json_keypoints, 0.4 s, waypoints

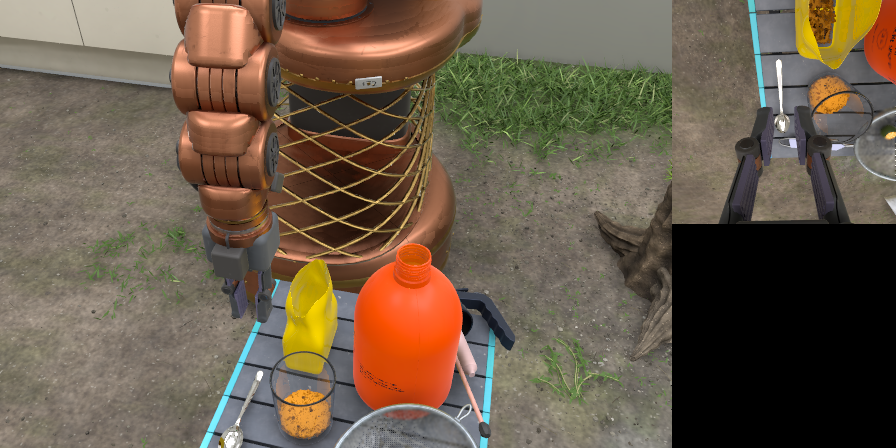R 650 67 479, -2 0 -100, 0 100 0, 18. Camera 1140 295 1057, -74 -19 -65, -24 97 0
{"arm": {"points": [652.2, 67.5, 598.7, 650.3, 48.2, 478.8, 650.3, 86.7, 478.8]}}

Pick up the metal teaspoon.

{"arm": {"points": [671.7, 64.8, 473.2, 671.3, 45.6, 353.2, 671.3, 84.1, 353.2]}}
